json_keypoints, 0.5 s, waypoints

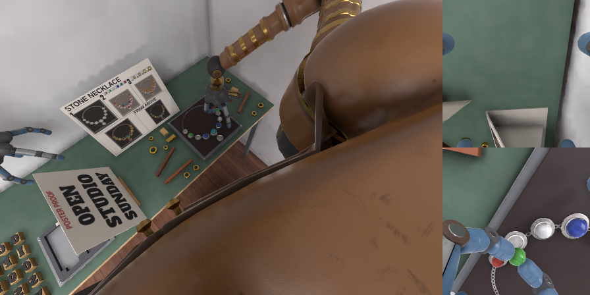R 532 -361 54, 0 0 -100, 10 99 0, 14, tips 0 -16 162, 115 0 177, 0 17 162, -116 0 177. L 737 417 168, 2 -20 -98, 68 72 -13, 190, tips 0 105 179, 105 0 179, 0 -105 179, -105 0 179. Base. Camera 84 -36 810, 31 -25 -92, -61 -79 0
{"right": {"points": [532.6, -361.5, 173.8, 530.6, -378.1, 53.7, 534.1, -344.7, 53.8], "thumb": [0.0, -16.4, 162.0], "index": [115.5, 0.0, 176.8], "middle": [-0.2, 16.8, 161.8], "ring": [-116.2, 0.2, 177.2]}, "left": {"points": [734.5, 441.7, 285.1, 808.9, 492.8, 153.5, 665.4, 341.7, 181.8], "thumb": [0.0, 105.0, 179.0], "index": [104.9, 0.0, 178.8], "middle": [0.0, -104.9, 178.8], "ring": [-104.9, 0.0, 178.8]}, "base": [0.0, 0.0, 0.000]}

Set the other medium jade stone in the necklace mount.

{"right": {"points": [533.5, -362.7, 158.7, 532.1, -372.8, 38.7, 534.2, -352.3, 38.7], "thumb": [0.0, -14.0, 160.0], "index": [119.0, 0.0, 175.3], "middle": [-0.2, 13.3, 160.0], "ring": [-118.6, 0.2, 175.8]}, "left": {"points": [734.7, 441.8, 285.1, 808.9, 492.9, 153.5, 665.6, 342.0, 181.7], "thumb": [0.0, 105.1, 179.0], "index": [104.8, 0.0, 179.3], "middle": [0.0, -104.8, 179.3], "ring": [-104.8, 0.0, 179.3]}, "base": [0.0, 0.2, 0.000]}
